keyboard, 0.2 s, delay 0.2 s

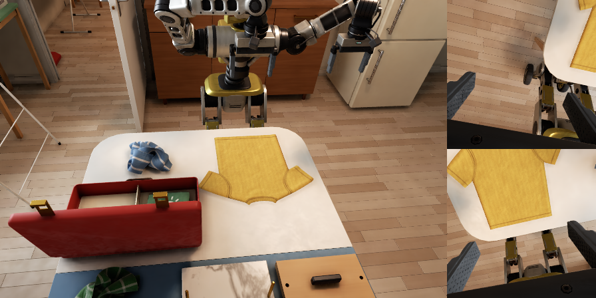R 103 466 853, 0 100 0, -99 0 -10, 110. L 455 508 975, 0 100 0, -99 0 -11, 110. Base. Camera 841, 2 68 73, 100 -3 0

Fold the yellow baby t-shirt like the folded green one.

B 0 0 -0.1
